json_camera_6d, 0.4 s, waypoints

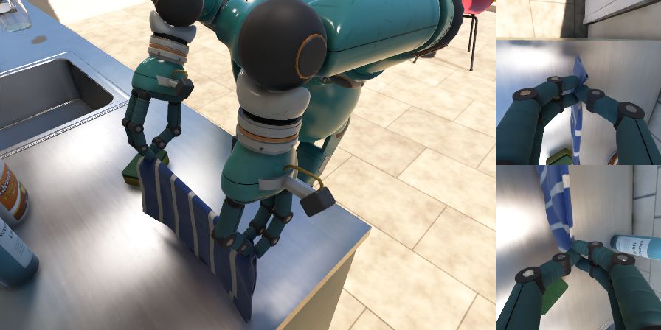R -166 -26 529, -27 94 23, -70 -2 -72, 0, tips 0 -6 145, 12 1 146, -12 2 146. L 1 97 387, -11 83 54, -75 29 -60, 0, tips 0 5 141, 12 -7 144, -12 -6 144. Camera 497, -4 -73 -69
{"right": {"position": [-0.166, -0.026, 0.529], "rotation": [0.665, 0.353, -0.659, -0.698, -0.021, -0.716], "gripper": 0.000, "thumb": [0.000, -0.006, 0.145], "index": [0.012, 0.001, 0.146], "middle": [-0.012, 0.002, 0.146]}, "left": {"position": [0.001, 0.097, 0.387], "rotation": [0.652, 0.474, -0.592, -0.750, 0.286, -0.597], "gripper": 0.000, "thumb": [0.000, 0.005, 0.141], "index": [0.012, -0.007, 0.144], "middle": [-0.012, -0.006, 0.144]}}

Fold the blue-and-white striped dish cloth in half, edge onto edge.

{"right": {"position": [-0.124, -0.019, 0.591], "rotation": [0.661, 0.394, -0.639, -0.714, 0.066, -0.697], "gripper": 0.001, "thumb": [0.000, 0.021, 0.126], "index": [0.012, -0.021, 0.133], "middle": [-0.012, -0.019, 0.133]}, "left": {"position": [0.043, 0.105, 0.449], "rotation": [0.654, 0.475, -0.589, -0.732, 0.203, -0.650], "gripper": 0.000, "thumb": [0.000, -0.015, 0.129], "index": [0.012, 0.010, 0.135], "middle": [-0.012, 0.011, 0.136]}}
